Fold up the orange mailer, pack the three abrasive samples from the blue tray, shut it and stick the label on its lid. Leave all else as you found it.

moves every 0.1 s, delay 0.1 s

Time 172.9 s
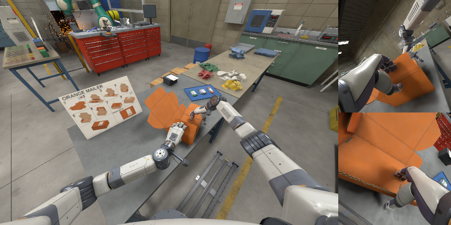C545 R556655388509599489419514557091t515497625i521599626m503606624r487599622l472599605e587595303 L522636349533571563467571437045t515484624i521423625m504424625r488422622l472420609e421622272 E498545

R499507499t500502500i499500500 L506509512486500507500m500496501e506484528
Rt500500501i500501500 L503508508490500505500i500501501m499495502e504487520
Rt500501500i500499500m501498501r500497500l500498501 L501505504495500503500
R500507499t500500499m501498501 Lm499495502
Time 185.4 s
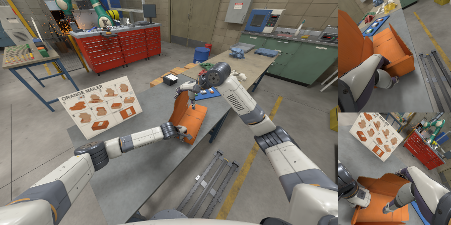C545 R522591365494600505428492569096t515488623i521606624m504606625r487607621l472603603e597587302 L525656349519598492454502411004t515460623i519442625m504441624r488439621l472440609e428602297 E498545

hold
L499500500501500498500t504476489i503518493m500507497r500501500
L499499500502501495500t503482492i502515494m500506498l500502499
L499499499503501492500t502485494i501512495m500505498r500499501
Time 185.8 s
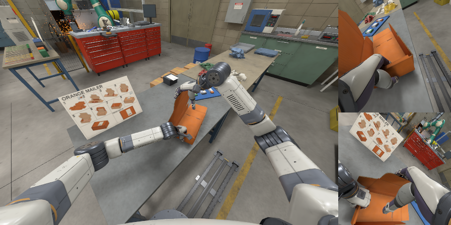C545 R522591365494600505428492569096t515488623i521606624m504606625r487607621l472603603e597587302 L525656349519598492453502412003t514460623i519442625m504441624r488440620l472441610e428603297 E498545

L499499500503501491500t500488495i499510496m501504498l499501500
R500500500 L499499500503501491500t499491497i499508497m500502499l499500500
L499499500504501490500i499509497r500501500
L499501500503501492500t499492497l500501500
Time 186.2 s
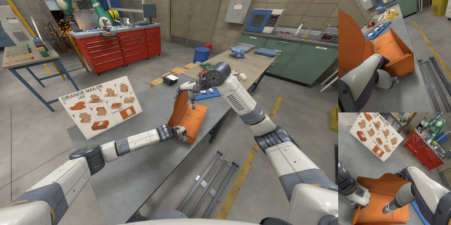C545 R522591365494600505428492569096t515488623i521606624m504606625r488607621l472603603e597587302 L525656349530595495452511413004t516461623i522442625m504442624r488439621l472441609e424605294 E498545

L500505499502500495500i499508497m500501499
L500509499t500492497
L499512499
L499515500i500507498l500501500
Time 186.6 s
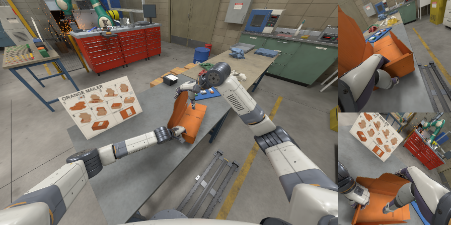C545 R522591365494600505428492569096t515488623i521606624m504606625r488607621l472603603e597587303 L526656349536593499452517414005t515462623i521442625m504442624r488440621l472442609e423607292 E498545

L499518499t500492498
L498518499t500493498
Lt501492498m501500501l501501500
L497517499496499496500
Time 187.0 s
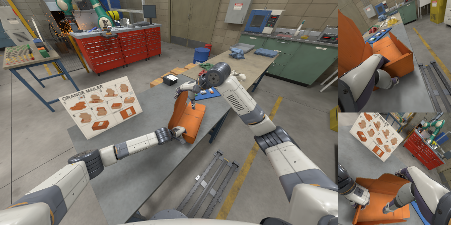C544 R522591366494600506428492569096t515488623i521606624m504606625r487607621l472603603e597587303 L526657350534594501452519414005t515462623i521442626m504442623r488440621l472443609e423608292 E498545

hold
hold
hold
hold
